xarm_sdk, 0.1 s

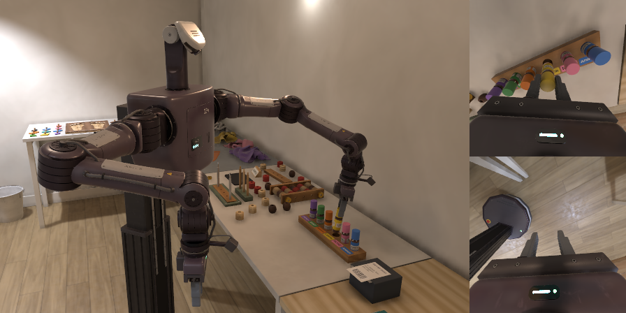R 333 -390 190, 0 0 -100, 41 -91 0, 40. L 550 362 132, -13 -4 -99, 28 -96 0, 28. Base. Camera 764 -1115 809, -39 87 -30, 91 41 0
right.set_servo_cartesian([333.5, -389.8, 190.3, -179.9, -0.1, 24.0])
right.set_gripper_position(306)
left.set_servo_cartesian([549.6, 362.3, 131.7, -180.0, 7.7, 16.4])
left.set_gripper_position(213)
base.move(0.0, 0.0, 0.0)

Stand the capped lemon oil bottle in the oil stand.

right.set_servo_cartesian([333.5, -389.6, 190.3, -179.9, -0.1, 24.0])
left.set_servo_cartesian([549.9, 362.6, 119.9, -180.5, 8.1, 16.4])
left.set_gripper_position(0)
base.move(0.0, -0.1, 0.0)
